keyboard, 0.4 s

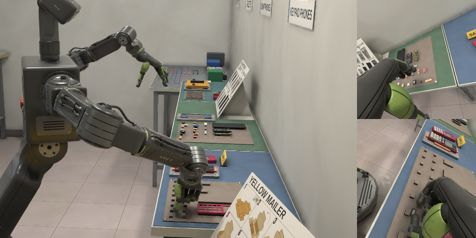R 10 615 1350, -23 97 2, 13 2 99, 9, tips 17 30 106, 18 65 108, 6 43 74, -10 40 66, -21 39 59. L -101 360 2012, 0 100 0, -95 0 -31, 96, tips 15 12 123, 21 -106 124, 4 -106 125, -13 -107 122, -28 -104 102. Base. Camera 1505, 1 24 97, 100 -3 0

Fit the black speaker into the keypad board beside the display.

R> f7 s1 e1
